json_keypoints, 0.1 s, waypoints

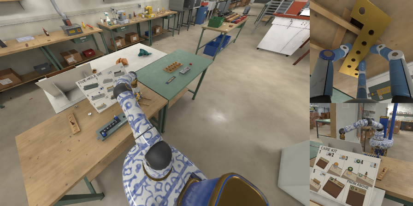R 596 -293 26, 0 0 -100, 91 42 1, 43, tips 0 -32 151, 24 16 148, -23 16 147. Base. Camera -7 94 760, 44 -48 -76, -74 -68 0
{"arm": {"points": [595.9, -293.2, 145.5, 567.8, -305.9, 25.4, 624.8, -279.5, 25.7], "thumb": [0.0, -31.9, 150.8], "index": [23.5, 15.8, 147.5], "middle": [-23.1, 16.0, 146.6]}, "base": [0.0, 0.0, 0.000]}

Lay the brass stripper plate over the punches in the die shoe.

{"arm": {"points": [596.3, -291.8, 151.7, 574.9, -301.8, 31.7, 618.2, -282.4, 31.8], "thumb": [0.0, -22.4, 148.6], "index": [23.0, 6.7, 146.0], "middle": [-22.6, 6.9, 144.7]}, "base": [0.4, 0.6, 0.001]}
